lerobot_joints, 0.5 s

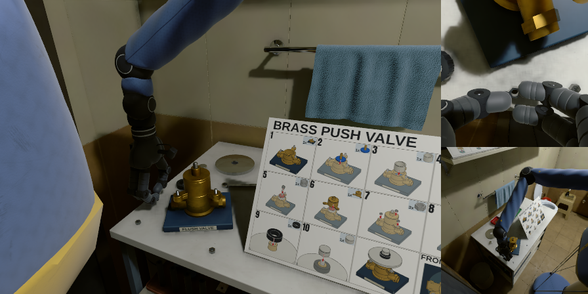R joints 86 -1 -123 93 -57 -6 5, 614 158 827, -1 0 -100, -100 2 1, 4, tips 0 -15 159, 15 13 161, -15 9 158. Torso joints 880. Camera 69 -281 1276, 84 36 -42, 37 -93 -4
{"j1.pos": 85.5, "j2.pos": -0.7, "j3.pos": -123.2, "j4.pos": 93.0, "j5.pos": -57.3, "j6.pos": -5.9, "j7.pos": 4.5, "grip.pos": 2, "thumb_x.pos": 0.0, "thumb_y.pos": -15.1, "thumb_z.pos": 158.5, "index_x.pos": 15.2, "index_y.pos": 13.5, "index_z.pos": 160.5, "middle_x.pos": -15.2, "middle_y.pos": 8.6, "middle_z.pos": 158.2, "t1.pos": 879.7}

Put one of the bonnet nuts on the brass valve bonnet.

{"j1.pos": 87.7, "j2.pos": 3.8, "j3.pos": -118.3, "j4.pos": 96.9, "j5.pos": -62.4, "j6.pos": -5.4, "j7.pos": 25.7, "grip.pos": 0, "thumb_x.pos": 0.0, "thumb_y.pos": -12.9, "thumb_z.pos": 157.2, "index_x.pos": 15.2, "index_y.pos": 8.8, "index_z.pos": 158.6, "middle_x.pos": -15.2, "middle_y.pos": 9.2, "middle_z.pos": 158.9, "t1.pos": 877.5}
